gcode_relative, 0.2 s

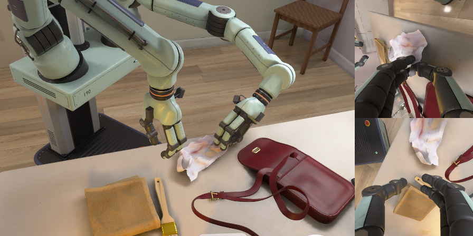R 577 -278 126, 0 0 -100, 98 -18 0, 33, tips 0 -28 176, 15 28 178, -15 28 178. L 687 -80 34, -27 -72 -64, 26 59 -77, 0, tips 0 6 177, 15 -5 179, -15 -7 178. Camera 959 -828 790, -40 65 -64, 84 54 4

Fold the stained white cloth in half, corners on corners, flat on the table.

T1 G91 G1 X6.2 Y12.2 Z-13.8 A0.0 B0.1 C10.4 S25.1
T1 M100 (thumb) 0.0 2.6 -0.1
T1 M100 (index) 0.0 -1.7 -0.2
T1 M100 (middle) 0.0 -1.7 -0.2
